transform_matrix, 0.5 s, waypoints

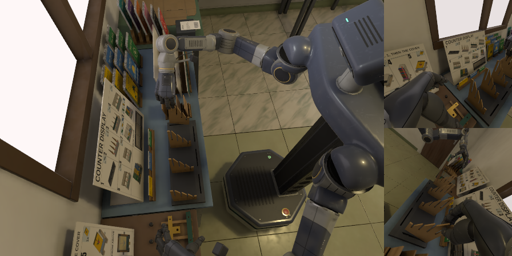R 539 -195 963, 6 11 -99, 14 98 12, 0, tips 15 39 124, 23 53 125, 7 53 125, -9 40 60, -20 37 56. L 534 300 1003, -13 -55 -83, -93 35 -9, 96, tips 15 12 123, 21 -106 124, 4 -106 125, -13 -107 122, -28 -104 102. Base. Camera 502 367 1750, -4 -49 -87, -99 11 -1
right matrix: -0.989 0.139 0.058 0.539 0.145 0.983 0.111 -0.195 -0.042 0.118 -0.992 0.963; gripper: 0.000; thumb: 0.015 0.039 0.124; index: 0.023 0.053 0.125; middle: 0.007 0.053 0.125; ring: -0.009 0.040 0.060; little: -0.020 0.037 0.056
left matrix: -0.336 -0.933 -0.130 0.534 -0.759 0.350 -0.550 0.300 0.558 -0.086 -0.825 1.003; gripper: 0.096; thumb: 0.015 0.012 0.123; index: 0.021 -0.106 0.124; middle: 0.004 -0.106 0.125; ring: -0.013 -0.107 0.122; little: -0.028 -0.104 0.102
base: 0.000 0.000 0.000

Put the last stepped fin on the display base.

right matrix: -0.998 0.022 0.055 0.542 0.028 0.992 0.122 -0.194 -0.052 0.123 -0.991 0.963; thumb: 0.017 0.055 0.117; index: 0.022 0.045 0.122; middle: 0.006 0.044 0.121; ring: -0.009 0.040 0.059; little: -0.020 0.038 0.056
left matrix: -0.336 -0.933 -0.130 0.534 -0.758 0.350 -0.550 0.300 0.558 -0.086 -0.825 1.004
